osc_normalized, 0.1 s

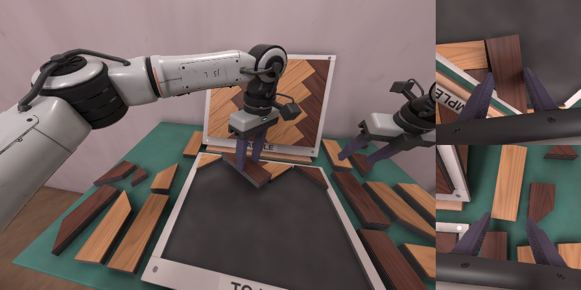R 548 -371 68, 36 -4 -93, -13 -99 -1, 65. L 480 -35 72, 0 0 -100, -70 71 0, 53. Base. Camera 156 11 374, 79 11 -60, 14 -99 0

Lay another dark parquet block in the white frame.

[0.150, -0.005, -0.014, -0.003, 0.009, -0.005, -0.02, 0.000, -0.006, -0.002, -0.002, -0.001, -0.013, 0.32, 0.000, 0.000, 0.000]
